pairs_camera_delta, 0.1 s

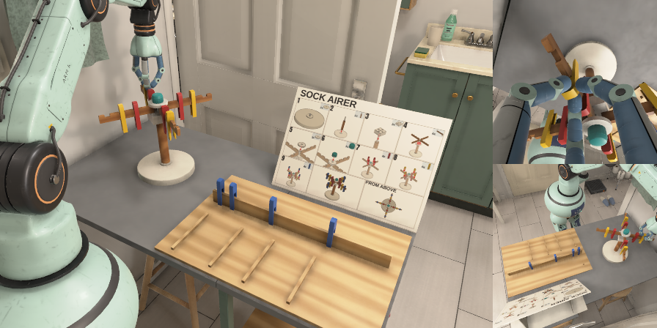R -299 -246 1225, -5 86 50, 89 26 -36, 11, tips 0 -14 147, 9 5 146, -14 8 147. Base. Camera 1540, 0 -83 -55

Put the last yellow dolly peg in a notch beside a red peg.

position x=+1 y=-16 z=-11 grip=+14 thumb thumb_x=+0 thumb_y=-9 thumb_z=-1 index index_x=+9 index_y=+5 index_z=+0 middle middle_x=-7 middle_y=+4 middle_z=-1 | base forward=+0 left=+0 turn_left=+0.0
